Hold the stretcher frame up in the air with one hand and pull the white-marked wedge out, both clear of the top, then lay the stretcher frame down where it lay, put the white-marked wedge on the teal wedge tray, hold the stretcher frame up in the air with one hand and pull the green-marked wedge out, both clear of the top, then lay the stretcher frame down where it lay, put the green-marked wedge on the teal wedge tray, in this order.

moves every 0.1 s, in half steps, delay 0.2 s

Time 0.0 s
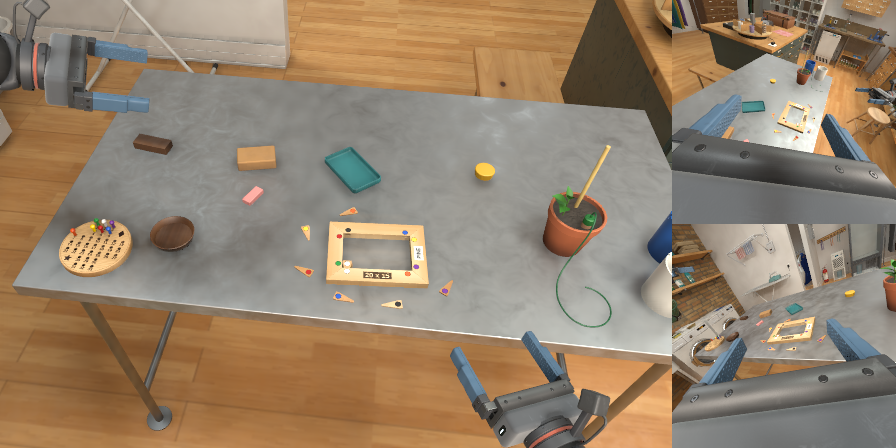C549 R560668340469507595594516530110e514716193 L434617421593530524523505403110e275650450

R500498497 L497498497
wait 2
R497496497 L496496498
L497496500497500500500
L497496503496498498500
L497496503496498498500
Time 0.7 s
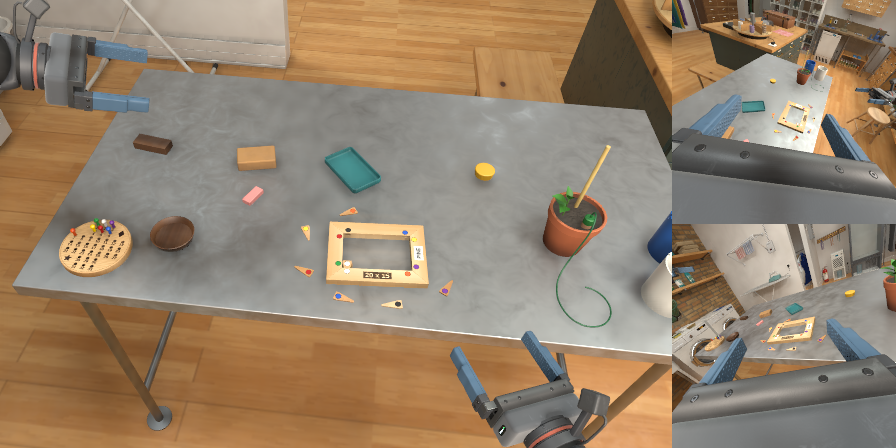C549 R560668340469507595594516530110e514716193 L434617421593530524523504403110e275650450

L497494503496498498500
L498494504493498498500
L498494504492498497500e497484497
L500494506492498497500e497486500
Re501500507 L498492507492496497500e500486500
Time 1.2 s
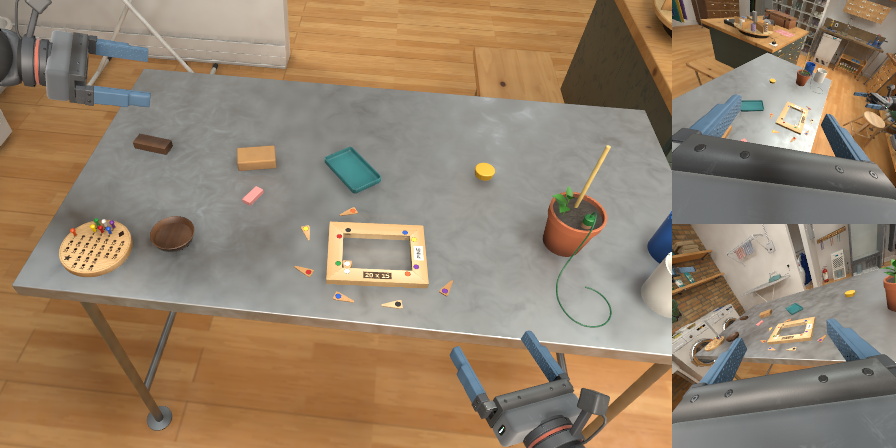C549 R560668340469507595594516530110e514716193 L434617423593530523525498403110e275650450

L500492508489496497500e499486501
L500492508489496497500e500488503
L500492508489496497500
L498492507487496495500e500488500
L500494508486496497500e500490503
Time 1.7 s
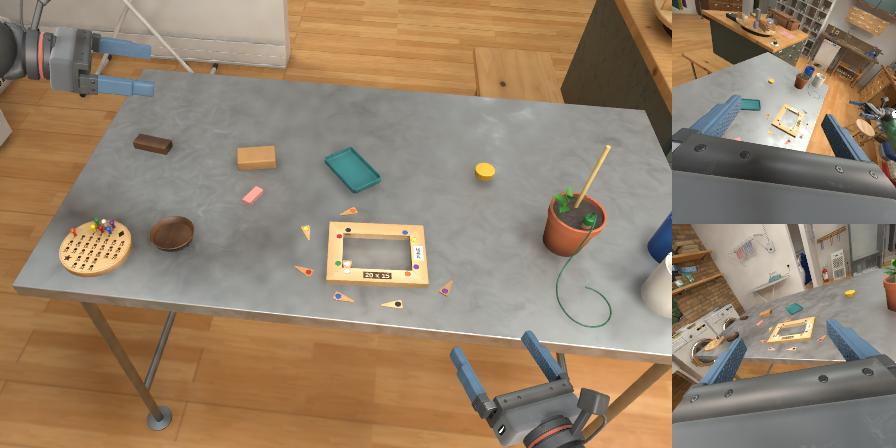C549 R560668340469507595594516530110e514716192 L435615426593529524528489405110e276652451

L500492511486496497500
L500490511485496495500
L500492511482496495500e507500505
L500492511483496496500e504494504
L501488513485496495500e511504506
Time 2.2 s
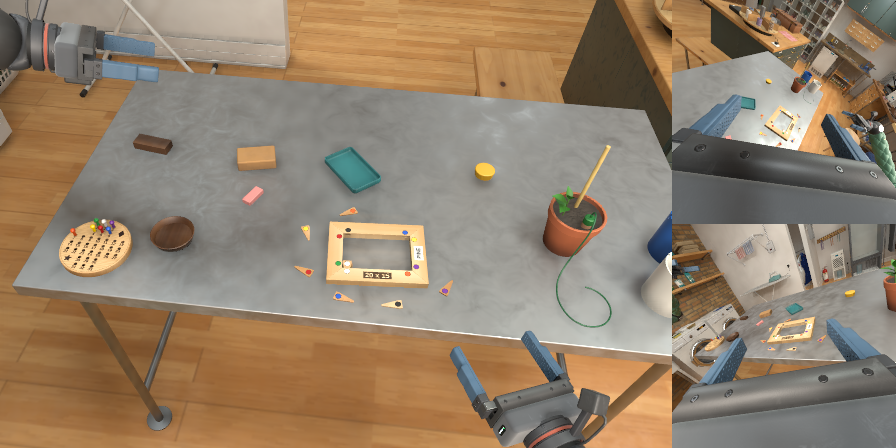C549 R560668340469507595594516530110e514716192 L437614429593529523531473409110e277650451

L502490511482496495500e524522511
R500498497 L505490512482496495500e531526515
L507490510482494495500e532524517
L507488510480494494500e535524514
L508486509479496495500e532524517
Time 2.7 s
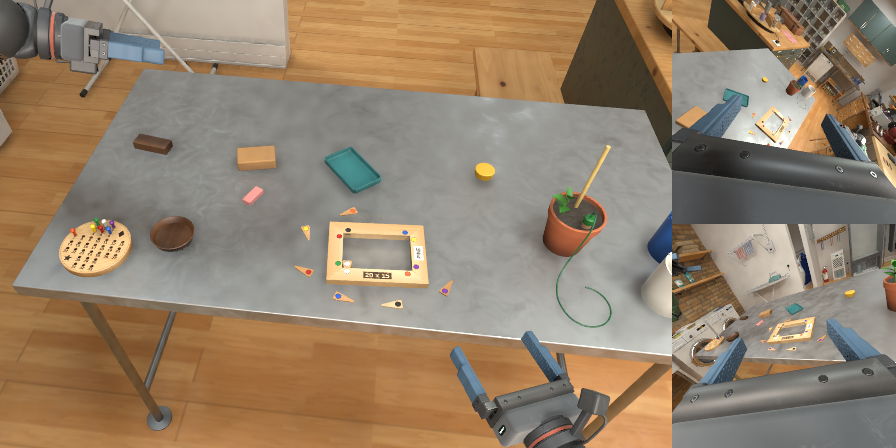C549 R560668340469507595594516530110e514716192 L438612433593529522533458416110e277649452

L508486509479496495500e531522515
L510486507482496495500e533518516
L512490508480496496500e533514516
L513492505480496496500e535512514
L517498501479496498500e536510516
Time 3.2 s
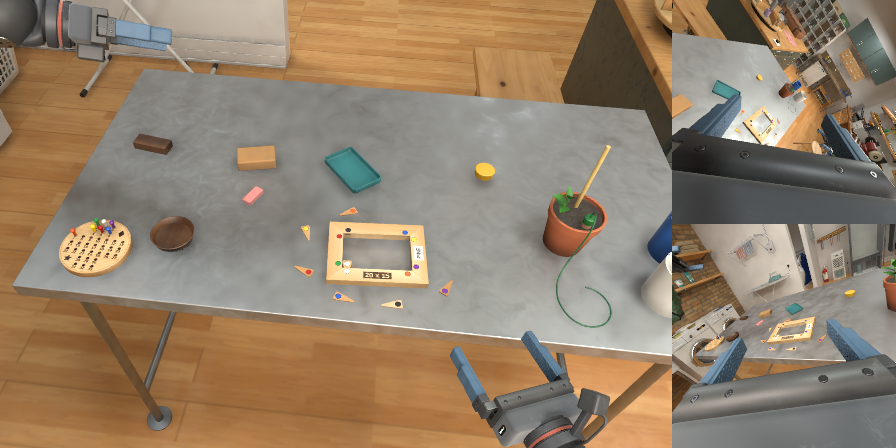C549 R560668340469507595594516530110e514716192 L441609436593529520534442426110e282650454

L520502498480496499500e538510517
L523506495480496499500e539506516
L524508491482496501500e540506517
L526510487482496501500e540504517
L526512484483498502500e542502516
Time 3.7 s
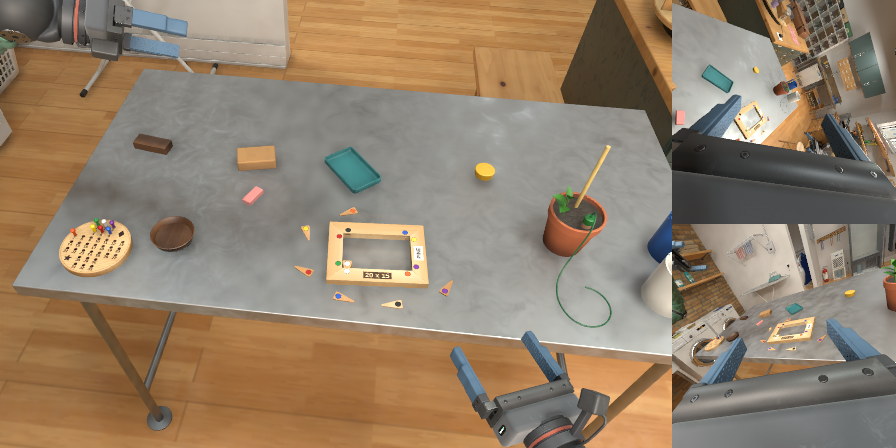C549 R560668340469507595594516530110e514716192 L447611436593532518536429440110e288651456

L528516483481498503500e542498516
L531518480481498503500e545494516
L532520479483496505500e546494517
L531522477486496505500e545492516
Re501500507 L529522476487496507500e543488512
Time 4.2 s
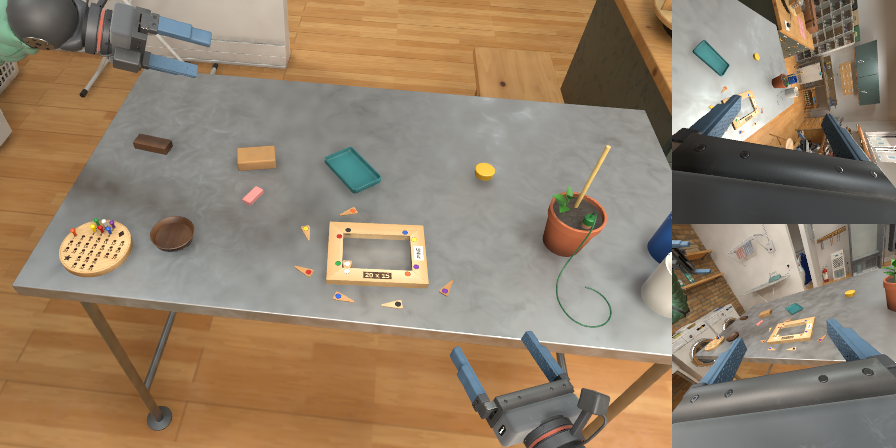C549 R560668340469507595594516530110e514716192 L455616432592537515540421453110e297649459

L528522474487496507500e542484510
L526518476487496507500e542484510
L526518476487496507500e542484510
L524518478488496508500e541480509
L522516477490496507500e539478507
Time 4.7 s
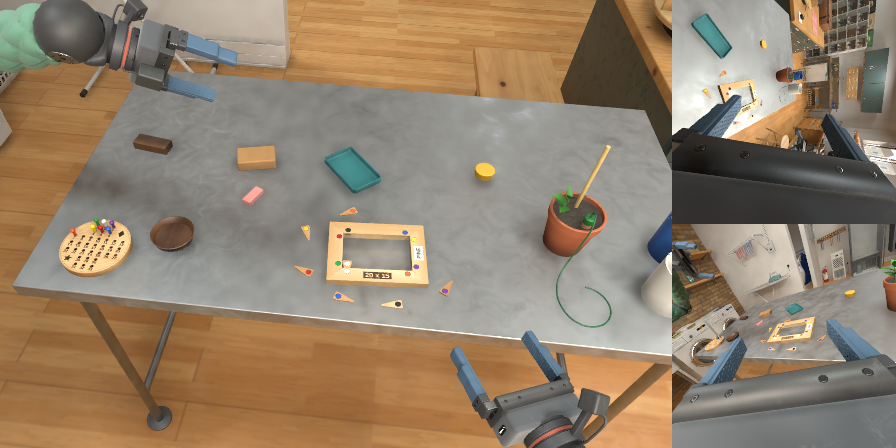C549 R560668340469507595594516530110e514716192 L463622427589544513546419464110e305645461

L521516478491494505500e538476506
L518518481493494507500e532476506
L516514482493494507500e534474504
L515514484493494507500e531476504
L513514485494494505500e530476503
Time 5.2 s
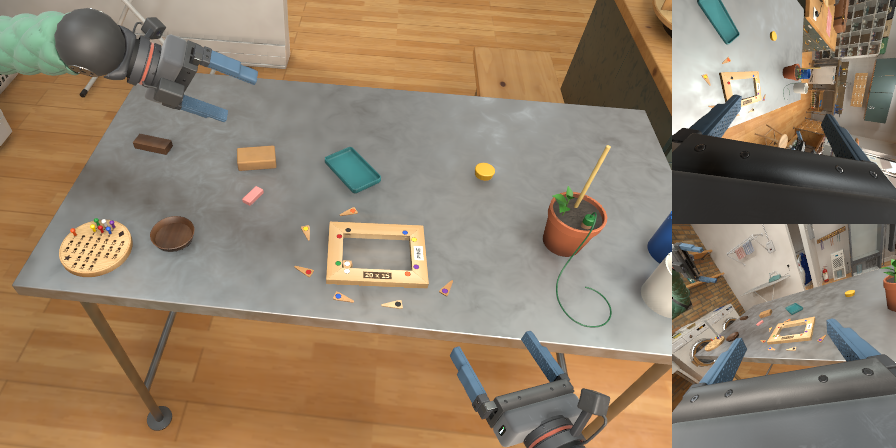C549 R560668340469507595594516530110e514716192 L468627423585550513552419472110e310639462

L513510488494494505500e530476503
L510510491494494505500e525474501
L507510490496492504500e527474500
L507510490497492506500e525474501
L506508492497494506500e523478501
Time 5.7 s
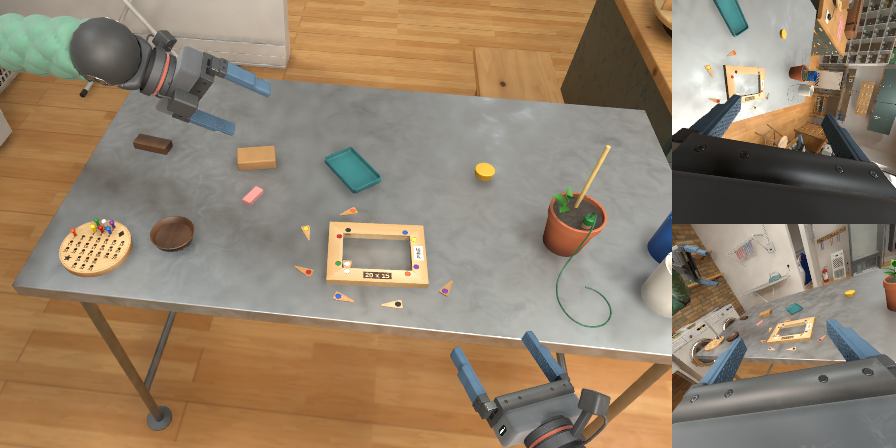C549 R561668340469507595594516530110e514715192 L471631420582555515557420480110e315633463

L506508495497494506500e521476499
L504506496497494503500e518480499
L504504496497494503500e518480499
L502506496e517484498
L500504497500496503500e516486499
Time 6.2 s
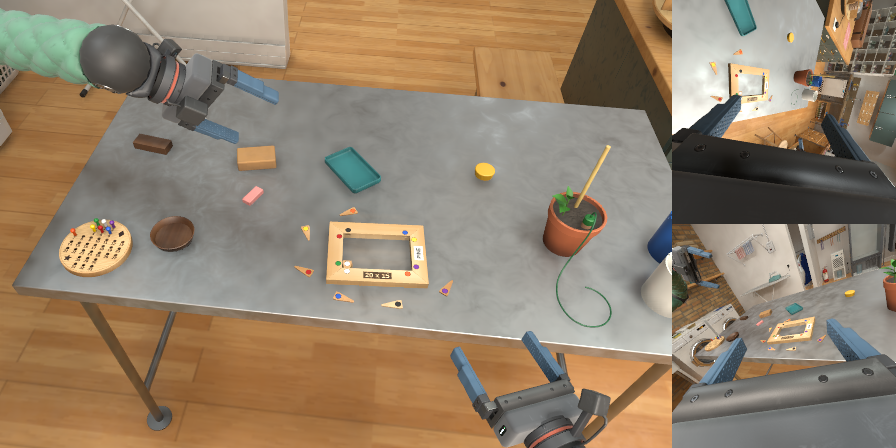C549 R561668340469507595594516530110e514715192 L473634419579559519561422487110e318625462

L500502497500496503500e516484499
L501500499500496503500e514486501
L501500499499496501500e514490501
L499500499e516496499
Le510494499
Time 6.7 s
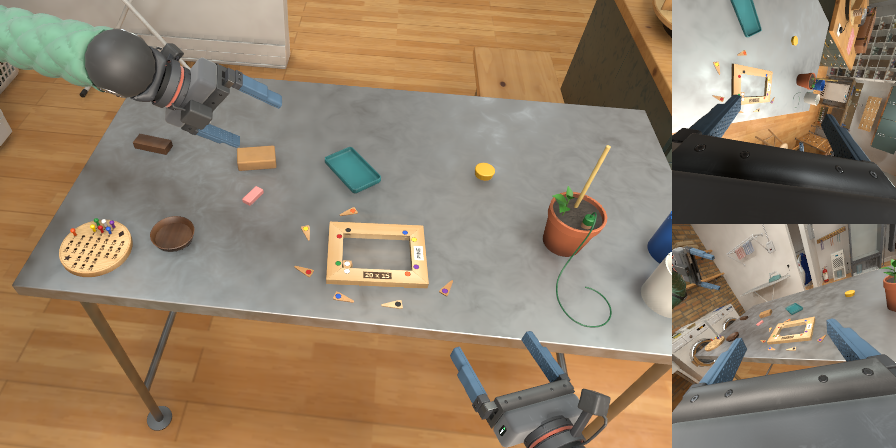C549 R561668340469507595594516530110e514715192 L474635419577561521563423489110e320622462

L499500499501498501500
hold
L500498497500500500500
L497496497
hold
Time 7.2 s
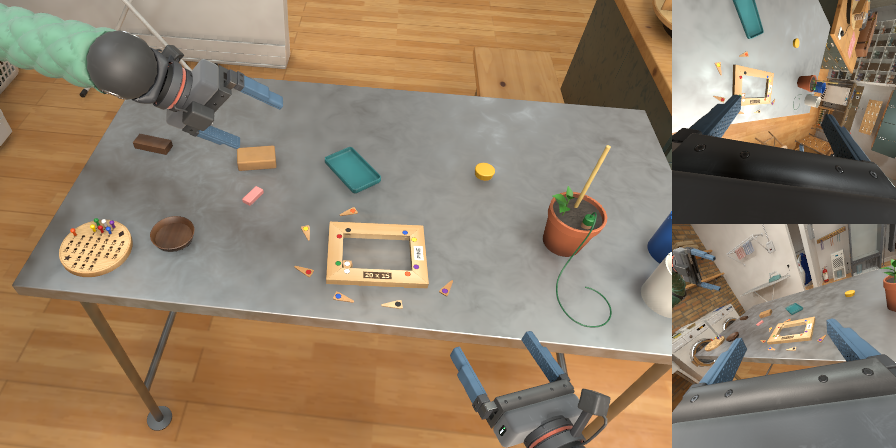C549 R561668340469507595594516530110e514715192 L474636419576561522564424490110e320621461

hold
hold
hold
L499494496
hold
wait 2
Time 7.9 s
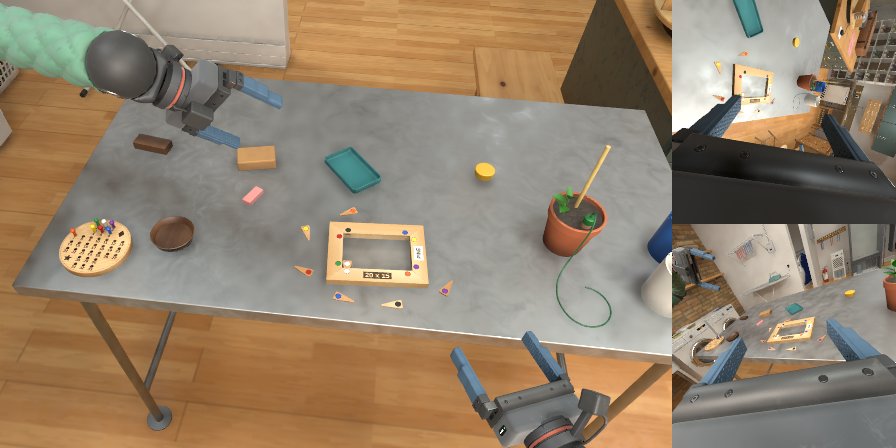C549 R561668340469507595594516530110e514715192 L474635419576561521564424490110e320621461

R488506522495490491460 L513504496487490501460
R475514547488480481460 L528514496474480502460
R471518562485476478460 L537520496470476503460
R472518561485474478460 L537522496472474502460
R471516560487472477473 L536518494472474502460
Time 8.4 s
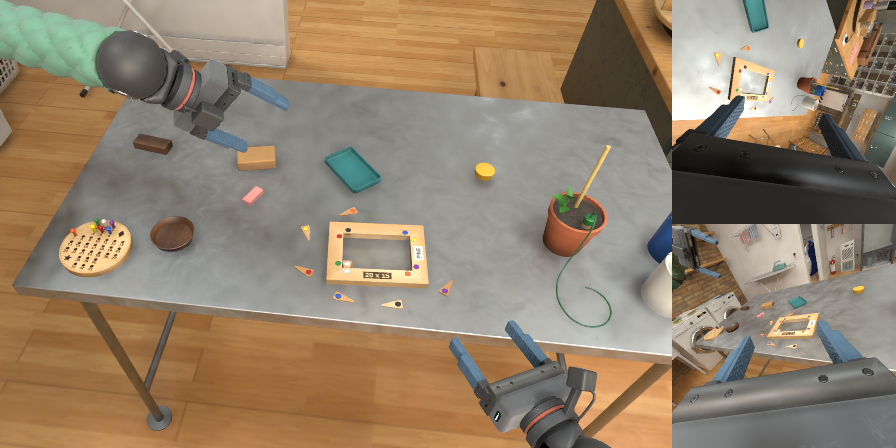C549 R558670346461515591592510538076e516714197 L478637418574564521565424505091e324620462

R469512558488472478500 L533516494470474500460
R469514558487472480500 L531518496472474502460
R472516555487472480500 L530520494472474502470
R474516557490472480500 L533522494472472502500e560496497
R475518556491472481500 L533524494474472502500
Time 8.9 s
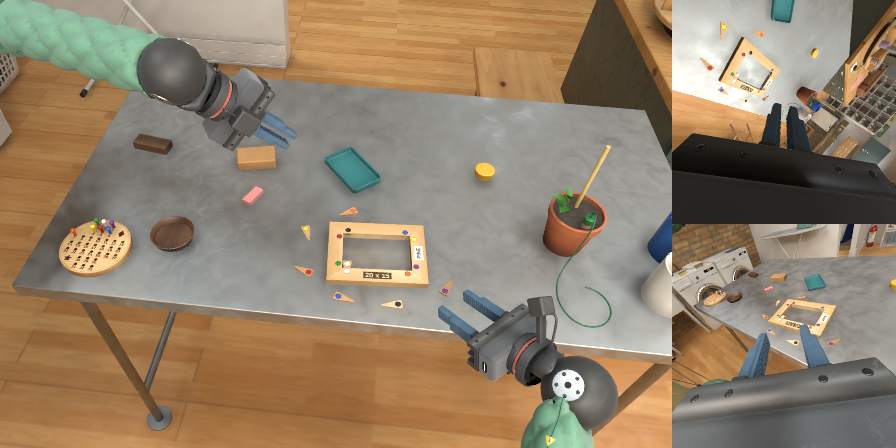C549 R550675362445534576581499559042e523707216 L487643418568571520561431539000e336619462

R474518557489470483500 L533524494474472502500
R474520554489470483500 L530524494474472502500
R471522554489468483500 L530526494474470502500
R474524551491468484500 L527528494477470502500
R477524551492468486500 L527528494477470502500
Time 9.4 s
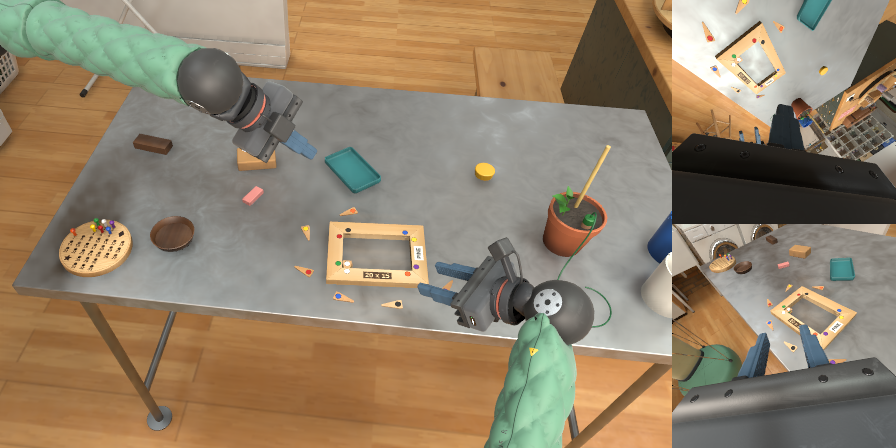C549 R544681377433549556562494578042e527698238 L496650417562577519548445568000e347619462

R477528551492468486500 L526530493476470503500e550506495
R477532549492468486500 L524532494476470503500
R477534546491466487500 L523530492477468502500
R478540542492466488500 L521532494479468503500
R481544539493466490500e476458604 L521534494479468503500
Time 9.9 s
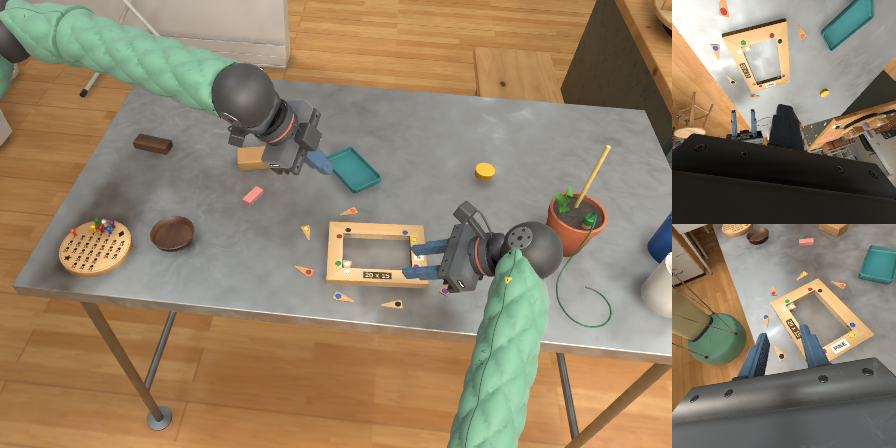C549 R538689391427561531536494593042e526689261 L503659417555582517528463589000e358620461

R485552531492466491500e478446591 L519534494479468503500
R488550522492468491500e480438584 L514532495480470502500
R493532510495478494500e482456563 L509520495489480502500
hold
R499498496 L500494494
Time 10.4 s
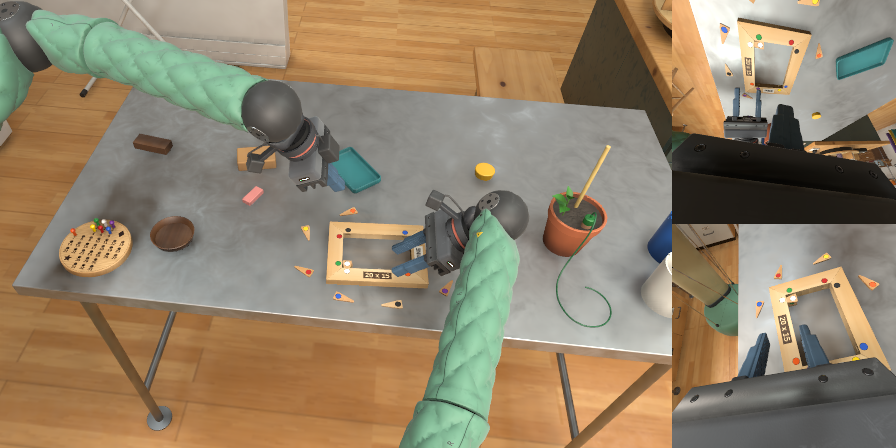C549 R534703400427568504505500600042e521676283 L508669416547587516501481598000e367623460

R499496496 L499496496
hold
hold
hold
R499496496 L500498497
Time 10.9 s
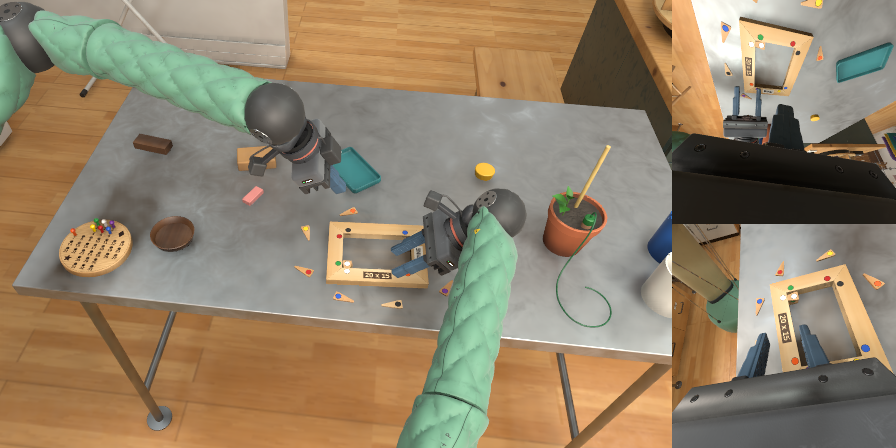C549 R534703400427568503505500600042e521676283 L508669416547587516501481598000e367623460

R497494494
hold
hold
hold
R485516498 L504512496492486500500
R473534497 L510528496484472501500
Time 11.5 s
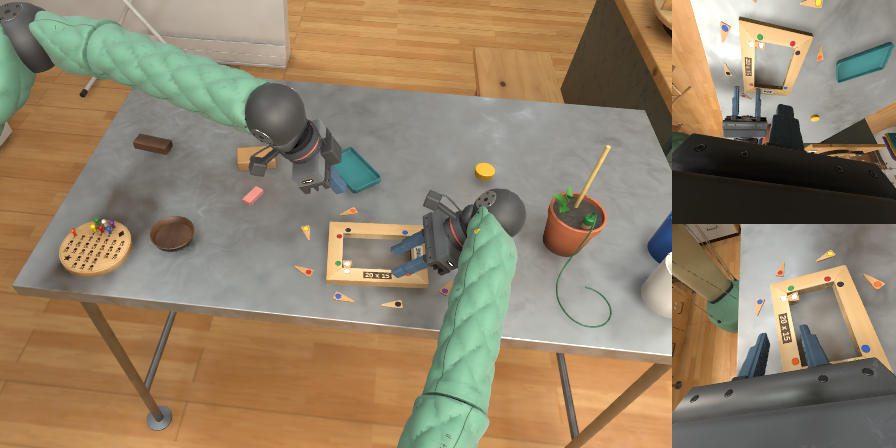C549 R534703400427568503505500600042e521676283 L508669416547587516501481598000e367624460

R475550496 L514538495480466502500
R483550496501500499500 L512540495481466503500e536520494
R492536497 L509538495481466503500e533518494
R494520497500500500460 L506538495483464505500e533520494
R497506497500500500460 L504540496484464504500e533526494
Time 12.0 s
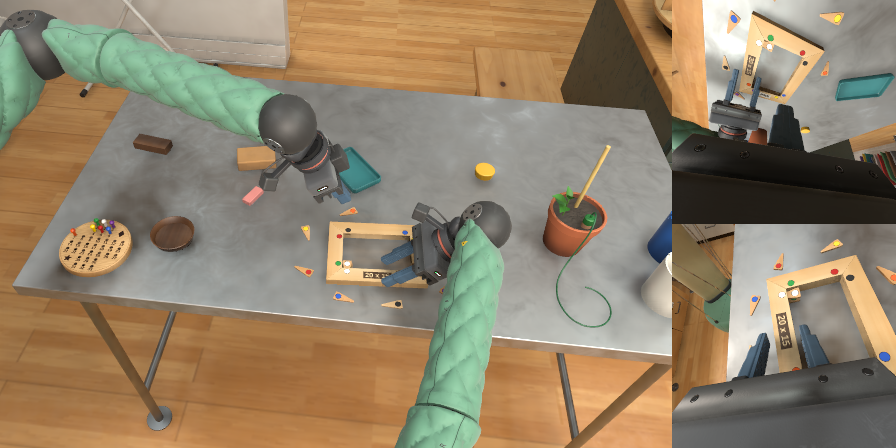C549 R530713400427568503505500600042e521683280 L511678416542590515477495597000e373627459

R499502499500500500460 L503540497484466504500e528526496
L502522496491480502500
R497494497 L499506496496492501500
R499482496
R499470496501502499460
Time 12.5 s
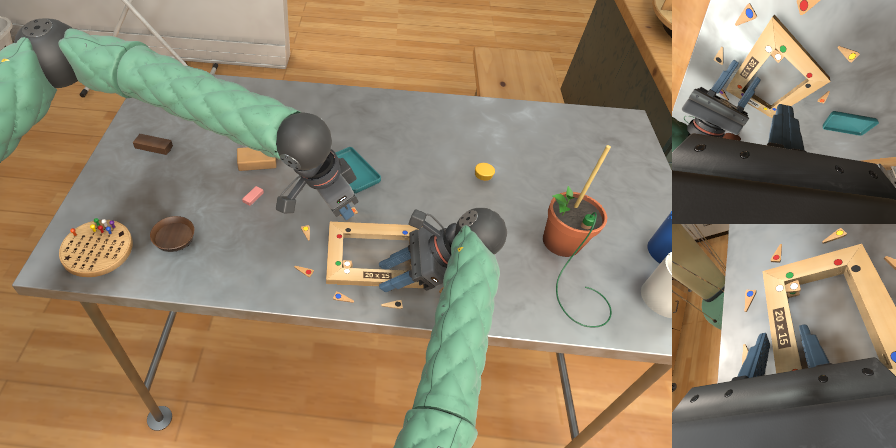C549 R530715400427568503505500600042e520683281 L512686416535593514454505588000e376630458

R500460500506512492500 L497496494
R501456501511522485500
R501454499513528482500
R499454499513530482500 L499494496
R496456496515530484500
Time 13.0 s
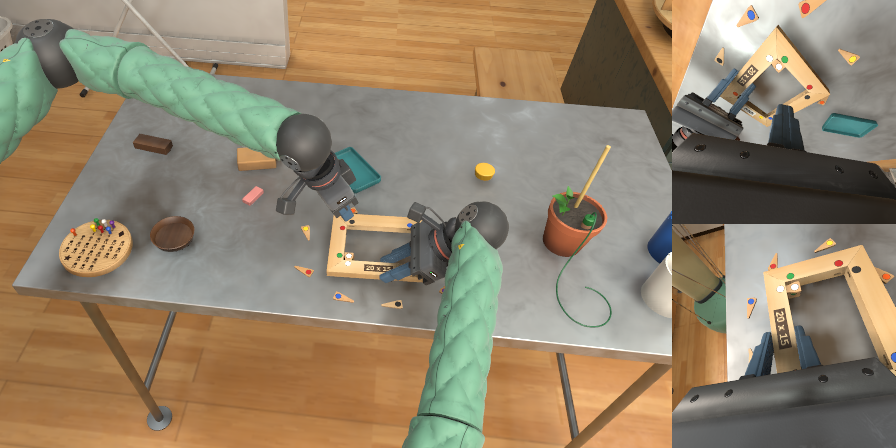C549 R530707400433573514515495599030e525681272 L512686415535593513453505588000e376630458

R493456493515530484500 L497496497
R492460488515530484500
R489462485515530484500 L503496494
R485464481516530485500 L532500481
R484468480516530488500 L562506470500498500500
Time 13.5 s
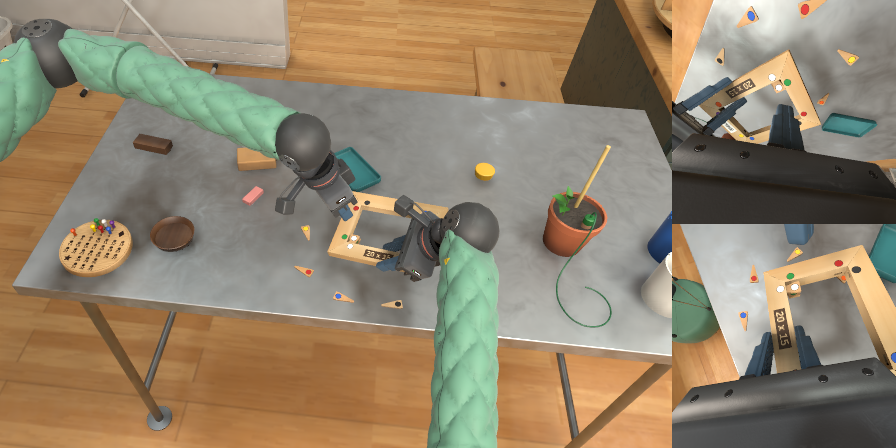C549 R529698400451579536537481591030e529680258 L511686415535593513453505588000e376630458

R491480484510518493500 L562520470499492499500
L540528479496486498500
L514522492
R497496500 L501506499499496499500
R496494498501500499500
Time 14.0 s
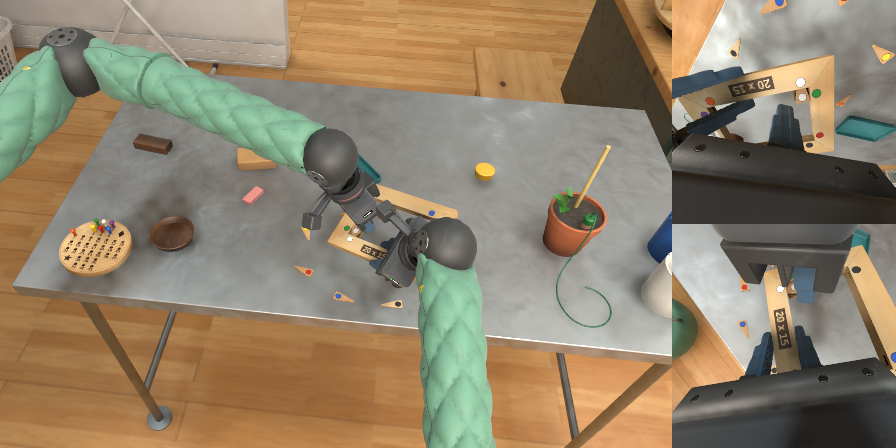C549 R526693396466578552551469580030e531680246 L522690410535593514449507586000e388632455

L499494496
hold
hold
R500498497 L500498497
L500496497
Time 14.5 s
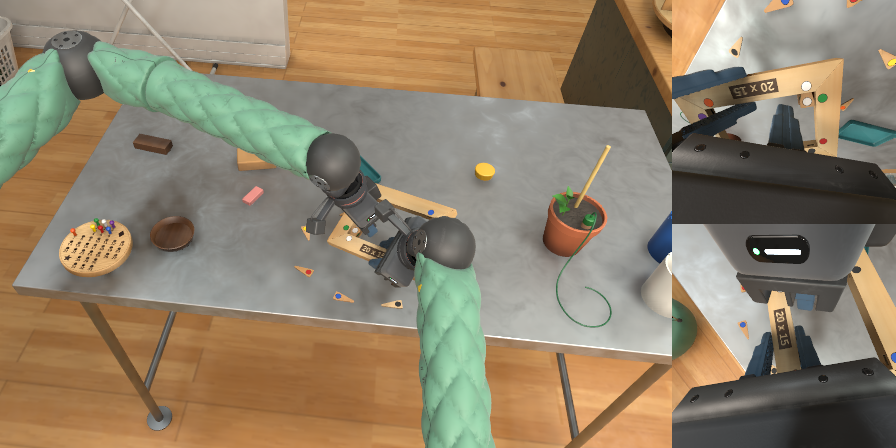C549 R526692396467579552551469580030e531680246 L523691410535593514447507585000e389633454

hold
hold
hold
L489504497496486498500e504506499
L478512496490472498500e497512503
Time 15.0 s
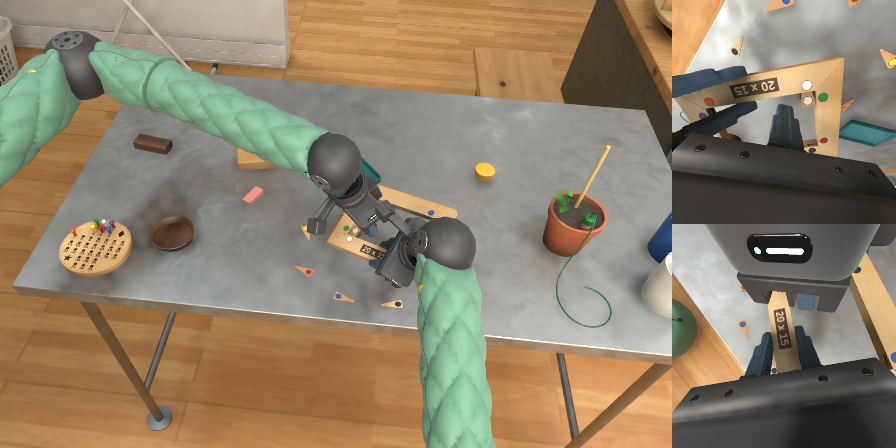C549 R526693397466579552551469580030e531680246 L523691410535593514447507585000e389633454

L472512496489472497500e491516505
L475508493494482497510
R499496499 L486502494501502499509
L496498496507518505511
L502498496511530506500
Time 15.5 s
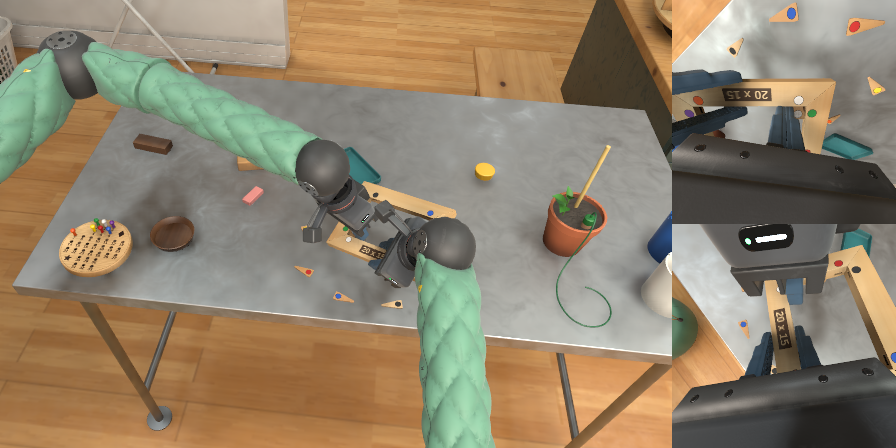C549 R526693396466579551550469581030e531680246 L518694409535592514435513575001e385634456

L503498494514536506514
L502496496514538506500
L502496496514536506500e516496494
L507494496
L512492495501502501493
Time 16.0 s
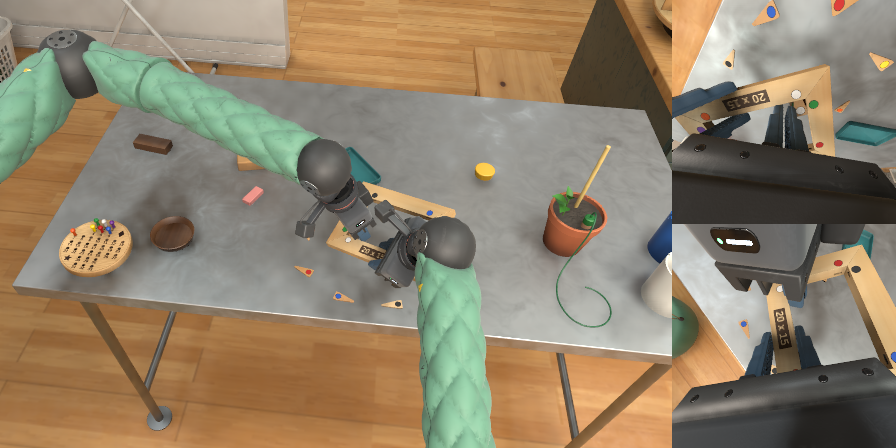C549 R526693396466579551550469581030e531680246 L520693410535593514455503589006e386633456

L509494495494488500500
L506496497493484498500
L501498499496488498500
L499496499
hold
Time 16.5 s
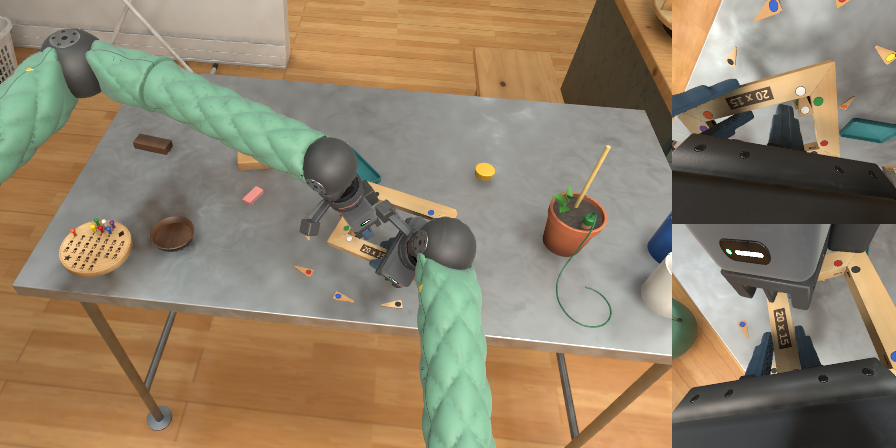C549 R526693397466579552551469580030e531680246 L522693409535593514453504588000e387632455

hold
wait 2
L494500500497496500500
L490502501497492500500
L483504499497492500500
L482502495500496500510
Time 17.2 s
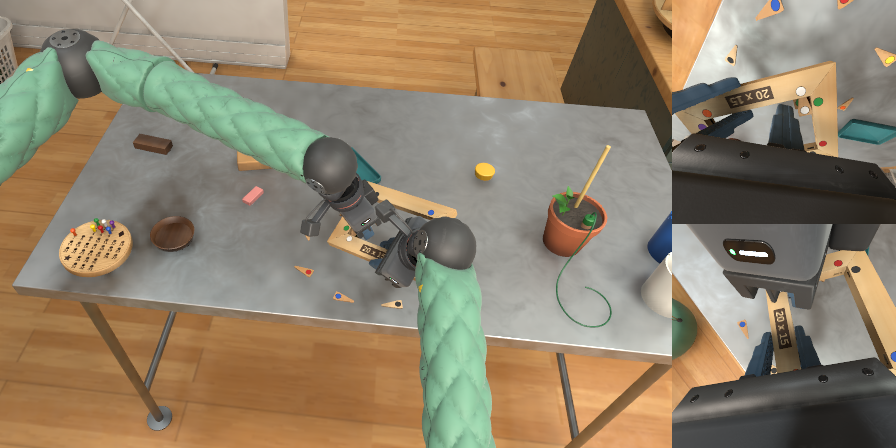C549 R526693397466579552551469580030e531680246 L521693410534593513451506587000e387633455

L487500495500500500509
L496498496501504501500
L500498494503508500500
L503496494504510502500
L507494493501504501500
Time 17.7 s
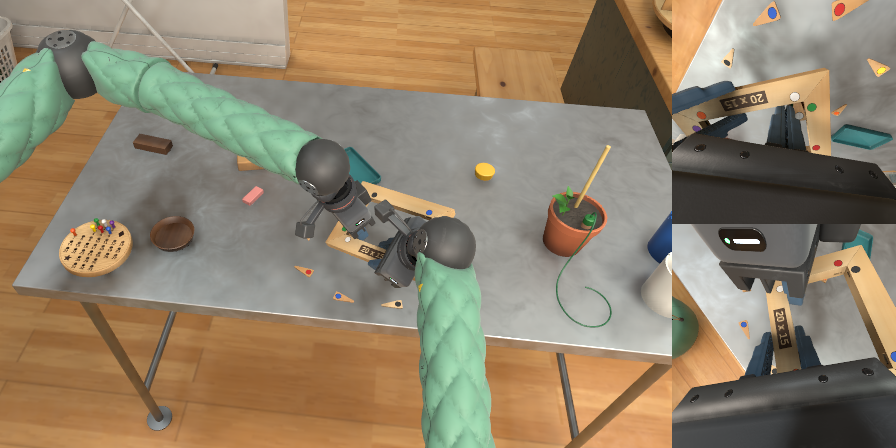C549 R526693396465579551550469581030e531680247 L519694410535593514450506586003e385634456

L510492493499496501495
L510492493494488500500
L508492500493482498500e520504492
hold
L501494499499494499500
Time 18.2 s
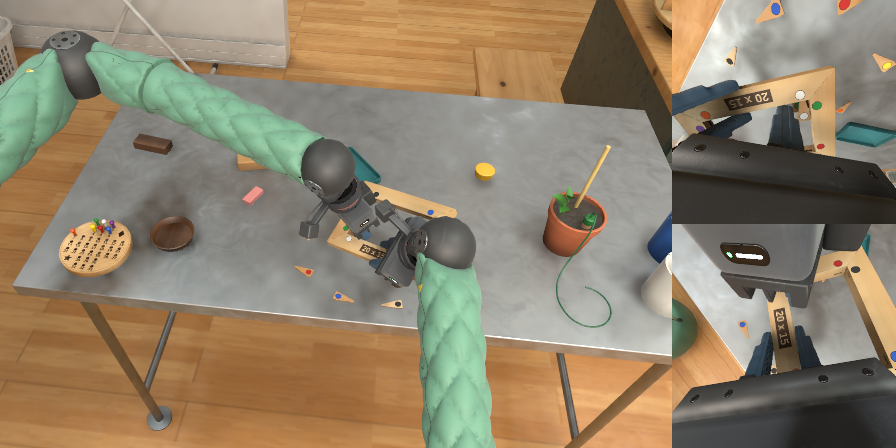C549 R526693397466579552551469580030e531680246 L521693409534593514449506586000e387633455

hold
hold
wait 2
L504494507497494497500
L511492517494486497500
L515490525493480495500
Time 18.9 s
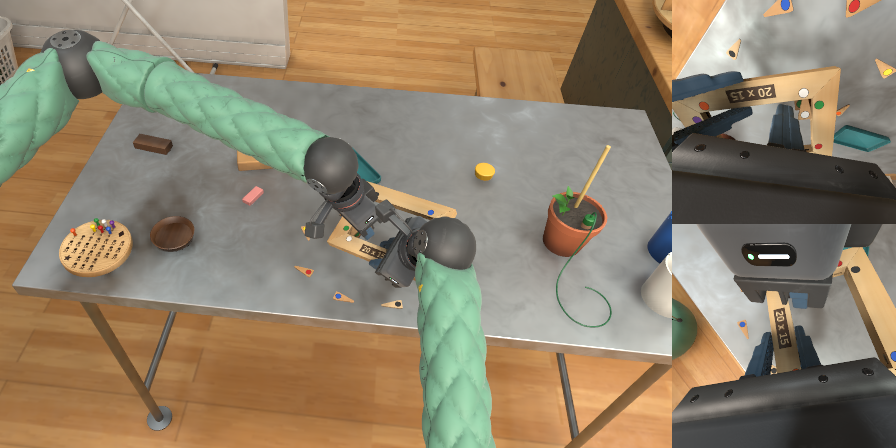C549 R526693397466579552551469580030e531680246 L522693410534593514443509582000e388633455

L512492525493478495500
L500502527490474495500
L489512526487470495500
L482514516489472494500e491518505
L483508502493480495500
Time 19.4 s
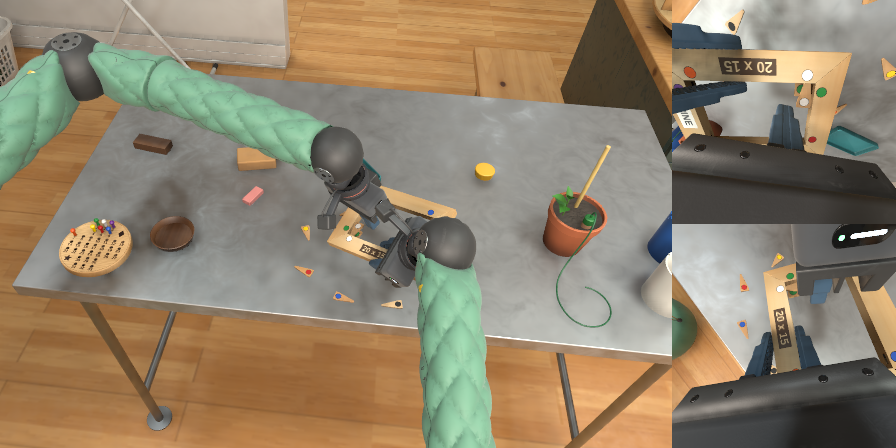C549 R526693397466579552551469580030e531680246 L524693417535593514429517568000e386636456

L495498488
L505496482501504501500
L512496478506516503500
L514496476510524505500
L511496476511528503500
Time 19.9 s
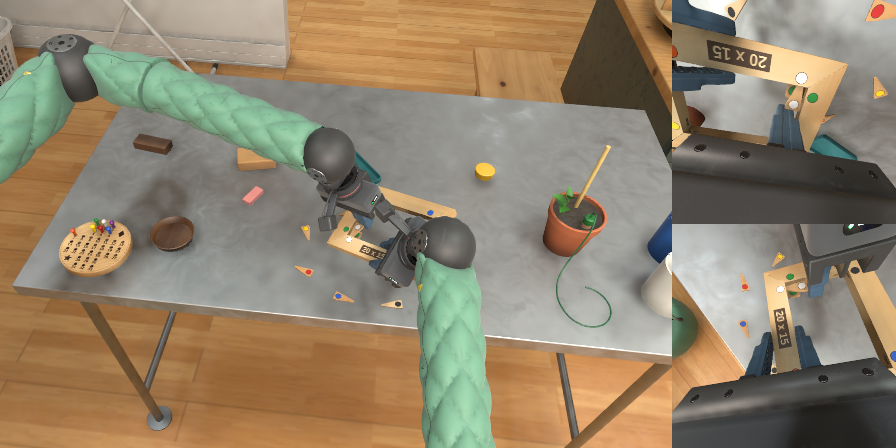C549 R526693396466579551551469581030e531680246 L522694417536592514423521560000e385636456

L509496478510530505500
L512494484504524510500
L516490494497516514500
L505488506494512514500
L492488515495512513524e512502495
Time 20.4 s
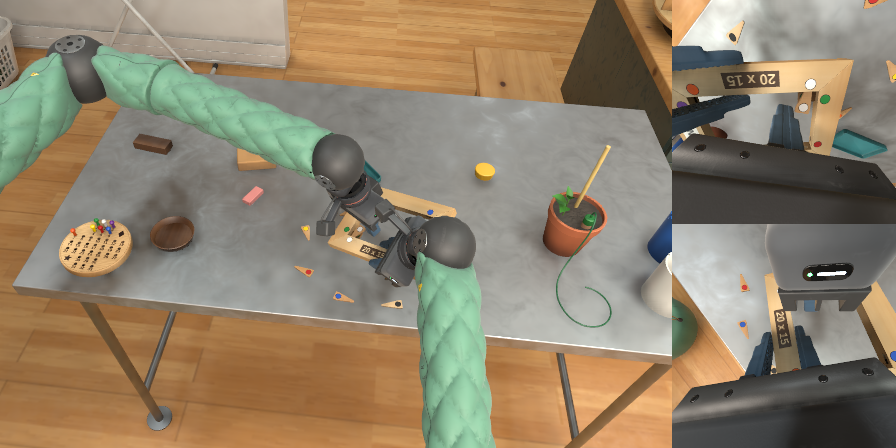C549 R526692397466579552551469580030e531680246 L525694413534593512437513577000e390635454

L485488516497512511500e507496496
L484488515498512510500e512498495
L490492507498508507500e514508495
hold
hold
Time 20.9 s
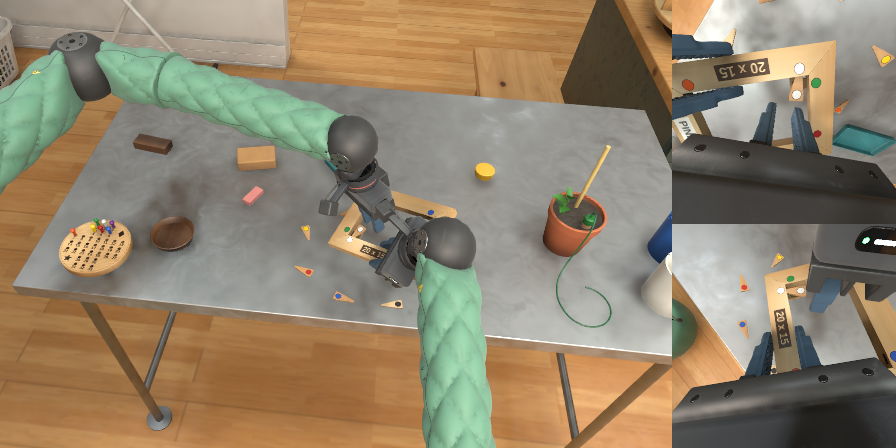C549 R526693397466579552551469580030e531680246 L524692416524597505445509583024e391633453

hold
hold
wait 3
L496496498
R500494497
hold
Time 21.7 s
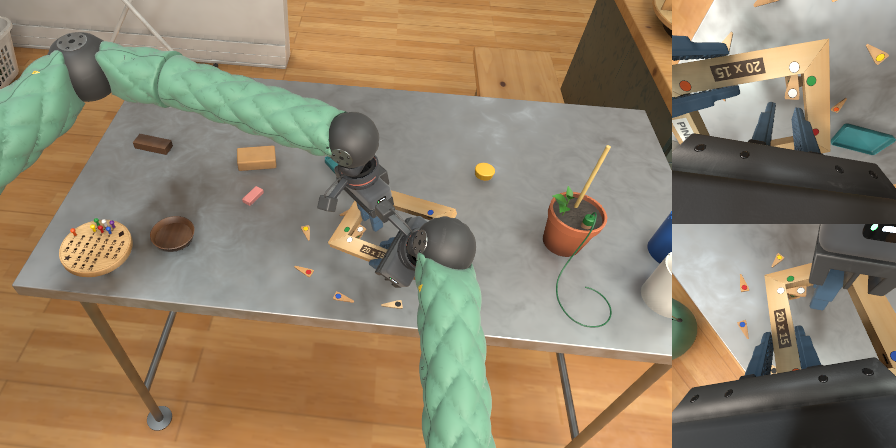C549 R526693397466579552551469580030e531680246 L524692416523597505446509584024e391633454

hold
L500496497
L500496497503502500500
L497498497506510495500
L495500494510518491500
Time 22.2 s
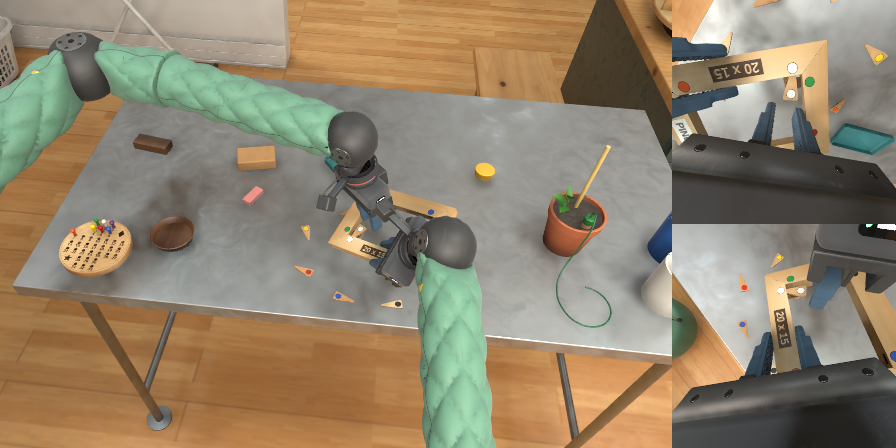C549 R526692397466579552551469580030e531680246 L524692416523597505446509584024e390633454

R497496497 L493500495512522486500
L495500491513524485500
L495500494512524486500
L495500494512522489500
L492502491509514492500
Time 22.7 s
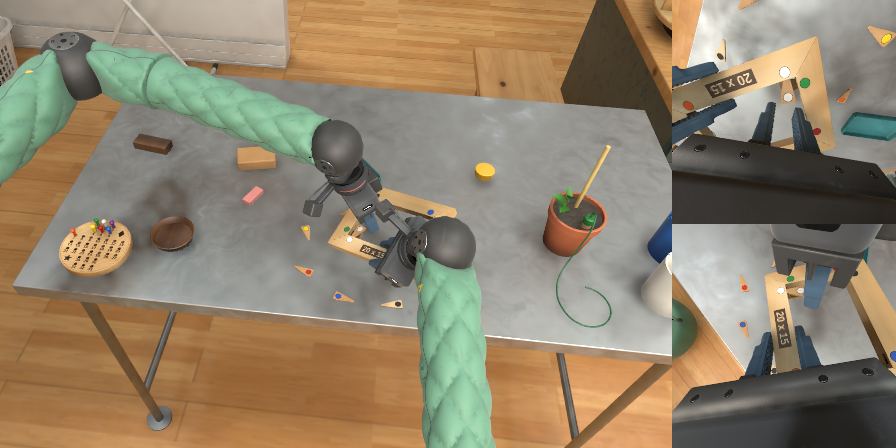C549 R526692397466579552551469580030e531680246 L523693416535593509464504593024e385635456

R500496497 L492502488502502496500
L496500490494486497500e509506498
L500496494489474500500
L502498496484474509500
L500500497479480519500
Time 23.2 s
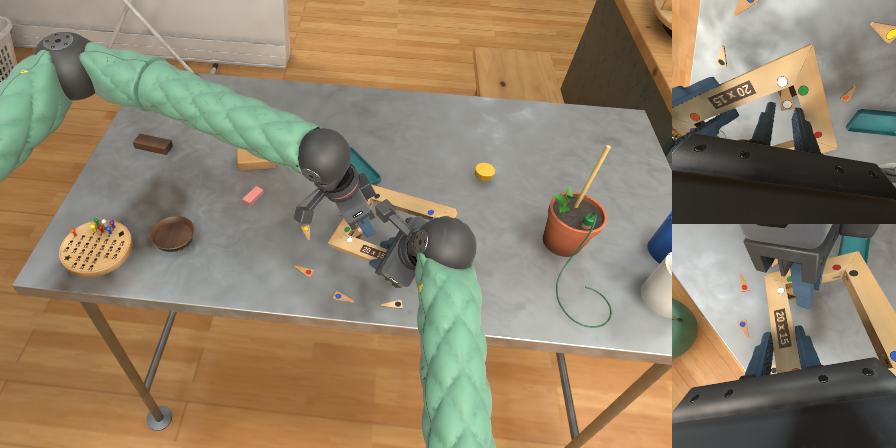C549 R526693397466579552551469580030e531680246 L522693414539592510463505593024e383635457

L499500496479486525500
L499498496479488525500
L499496496487492515500
hold
hold
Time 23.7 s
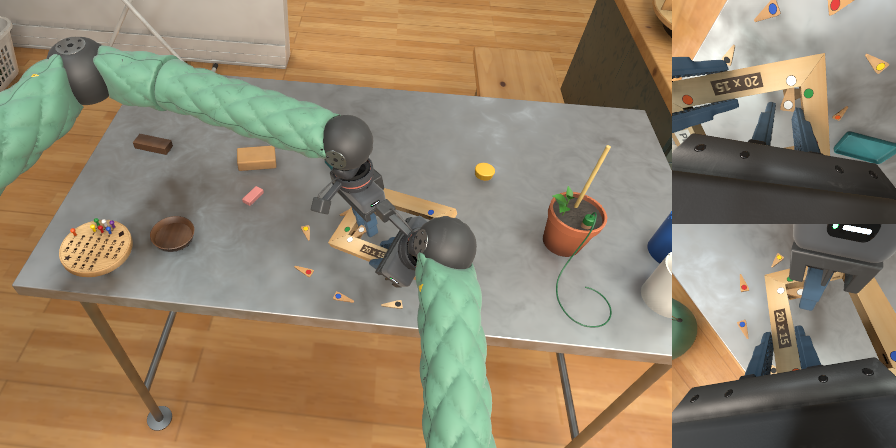C549 R526693397466579552551469580030e531680246 L522694414521598498447513584024e389636454

L499496499500500500476
hold
hold
L499496496
hold
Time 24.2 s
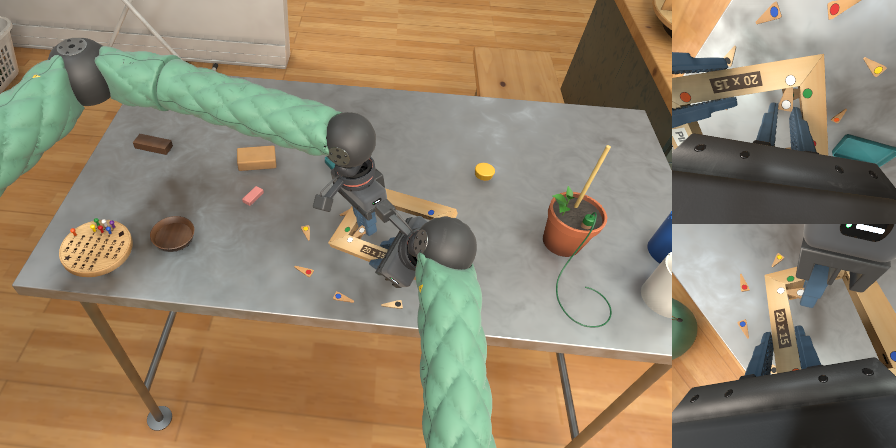C549 R526692396466579552551469580030e531680246 L522694414520598498447513584017e389636454

L503494497
L507492502
L514490506e523498490
L515482511e523496490
L506456519
L495438524
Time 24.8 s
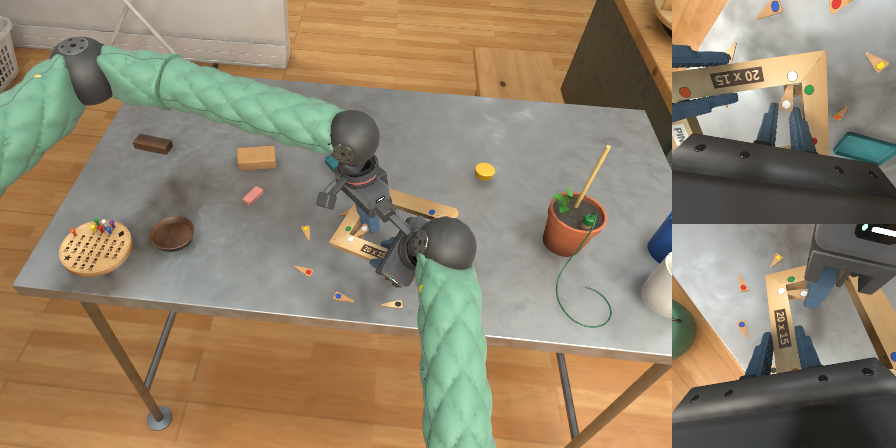C549 R526692397466579552551469580030e531680246 L524692416520598498447513584017e391635454

L491448517
L494476505
hold
L502498496
hold
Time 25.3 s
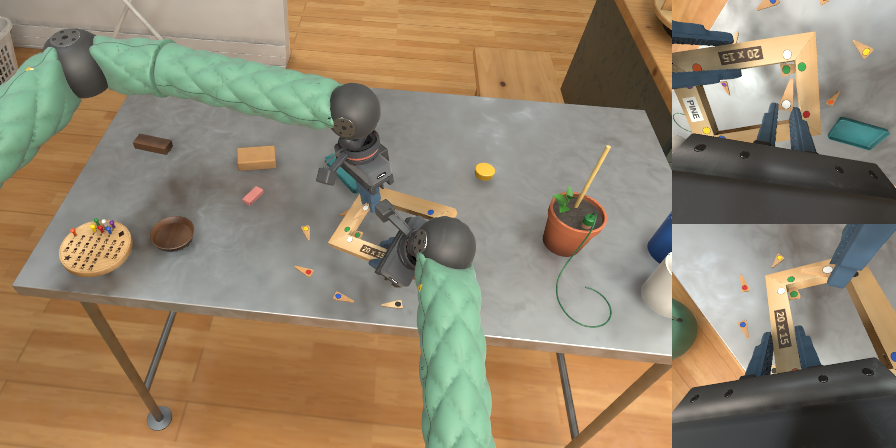C549 R526692396466579552551469580030e531680246 L523684420521598498447513584017e389632454

hold
hold
hold
L499496496
hold
hold
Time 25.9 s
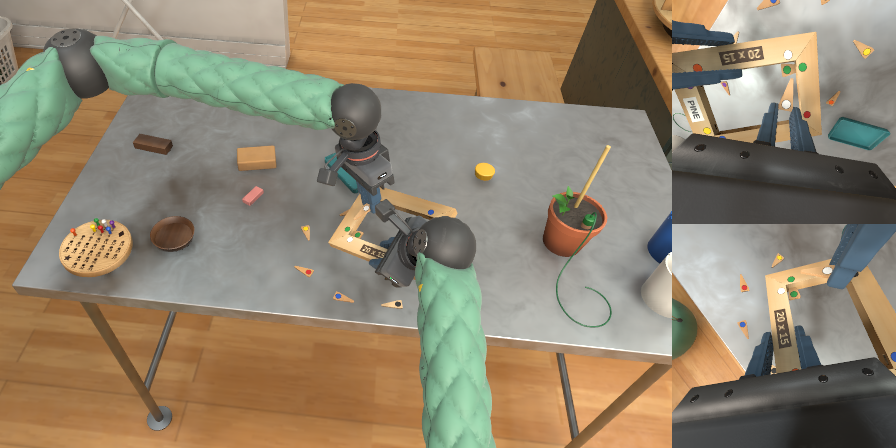C549 R526692397466579552551469580030e531680246 L523684419521598498447513584017e389632454

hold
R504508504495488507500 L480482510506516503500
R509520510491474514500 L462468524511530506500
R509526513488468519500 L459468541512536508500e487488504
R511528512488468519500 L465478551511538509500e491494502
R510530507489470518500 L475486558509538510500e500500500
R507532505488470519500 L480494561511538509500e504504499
